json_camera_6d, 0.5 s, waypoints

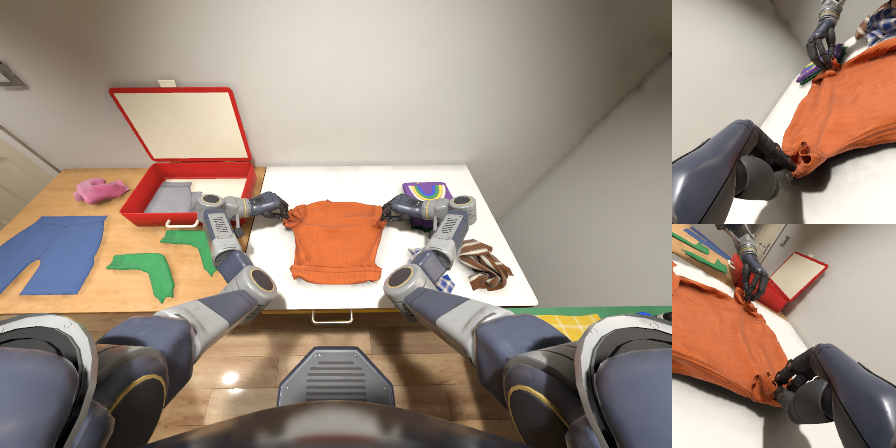R 178 -18 781, -36 36 86, -79 -60 -7, 0, tips 18 52 120, 26 58 126, 4 52 125, -13 48 122, -27 50 109. L -183 -29 796, 36 35 86, -78 61 8, 0, tips 13 -45 123, 22 -51 126, 4 -48 125, -12 -47 122, -27 -49 109. Base. Head 0 54. Camera 1430, 0 -58 -82
{"right": {"position": [0.178, -0.018, 0.781], "rotation": [-0.491, 0.710, -0.505, -0.795, -0.602, -0.074], "gripper": 0.000, "thumb": [0.018, 0.052, 0.120], "index": [0.026, 0.058, 0.126], "middle": [0.004, 0.052, 0.125], "ring": [-0.013, 0.048, 0.122], "little": [-0.027, 0.050, 0.109]}, "left": {"position": [-0.183, -0.029, 0.796], "rotation": [0.501, 0.708, -0.498, -0.785, 0.614, 0.083], "gripper": 0.000, "thumb": [0.013, -0.045, 0.123], "index": [0.022, -0.051, 0.126], "middle": [0.004, -0.048, 0.125], "ring": [-0.012, -0.047, 0.122], "little": [-0.027, -0.049, 0.109]}, "base": [0.000, 0.000, 0.000], "head": [0.001, 0.950]}

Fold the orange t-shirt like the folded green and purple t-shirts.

{"right": {"position": [0.183, -0.015, 0.786], "rotation": [-0.491, 0.711, -0.504, -0.789, -0.608, -0.088], "gripper": 0.000, "thumb": [0.020, 0.074, 0.106], "index": [0.020, 0.035, 0.116], "middle": [0.005, 0.044, 0.120], "ring": [-0.013, 0.048, 0.122], "little": [-0.027, 0.050, 0.109]}, "left": {"position": [-0.183, -0.029, 0.796], "rotation": [0.501, 0.707, -0.499, -0.784, 0.615, 0.084], "gripper": 0.000, "thumb": [0.020, -0.079, 0.103], "index": [0.018, -0.028, 0.114], "middle": [0.005, -0.039, 0.120], "ring": [-0.012, -0.047, 0.122], "little": [-0.027, -0.049, 0.109]}, "base": [0.000, 0.000, 0.000], "head": [0.003, 0.950]}
